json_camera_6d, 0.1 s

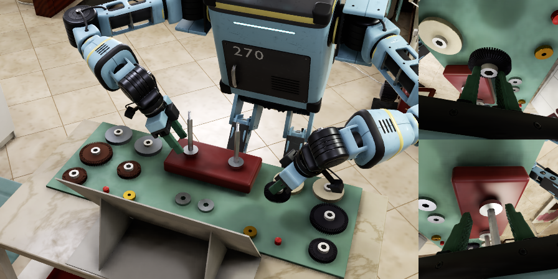R -79 6 1333, 49 69 53, 10 -65 75, 53. L 169 112 1197, -39 45 80, -65 48 -59, 24. Camera 1819, 0 -76 -65
{"right": {"position": [-0.079, 0.006, 1.333], "rotation": [-0.865, 0.316, 0.389, 0.101, -0.650, 0.753], "gripper": 0.053}, "left": {"position": [0.169, 0.112, 1.197], "rotation": [0.650, 0.752, -0.112, -0.655, 0.479, -0.585], "gripper": 0.024}}

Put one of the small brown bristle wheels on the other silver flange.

{"right": {"position": [-0.120, 0.015, 1.330], "rotation": [-0.867, 0.331, 0.372, 0.075, -0.652, 0.755], "gripper": 0.040}, "left": {"position": [0.154, 0.063, 1.181], "rotation": [0.648, 0.755, -0.102, -0.655, 0.483, -0.582], "gripper": 0.000}}
